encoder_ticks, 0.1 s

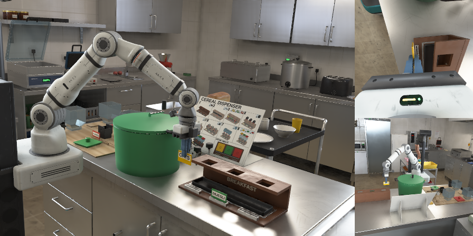R joints 58 36 89 -1 55 33, 374 -499 159, -1 0 -100, 100 0 -1, 3. Torso joints 589. Base. Camera -625 -1393 641, 70 67 -25, 70 -72 5
2704,2453,3062,2042,2677,2422,3,589,0,0,2048

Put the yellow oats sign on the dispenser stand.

2713,2537,3010,2040,2640,2413,0,589,0,0,2048
